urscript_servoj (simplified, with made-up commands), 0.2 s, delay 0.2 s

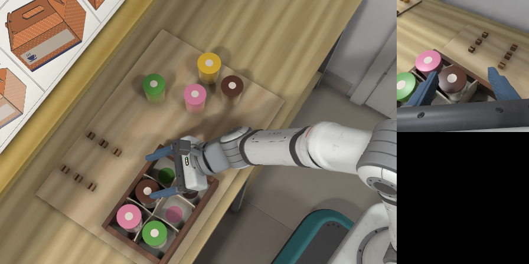R joints -9 20 127 -64 -33 -144, 591 194 137, 57 59 -57, 72 -70 0, 75. Torso joints 422. Base. Camera 313 392 1334, 21 -27 -94, -79 -62 0
servoj([-0.1540, 0.3549, 2.2107, -1.1157, -0.5807, -2.5051])
rq_move(80)
set_torso([0.422])
set_base([0.000, 0.000, 0.0000])

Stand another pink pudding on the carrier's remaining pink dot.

servoj([0.0101, 0.2597, 2.2494, -1.0992, -0.4965, -2.4366])
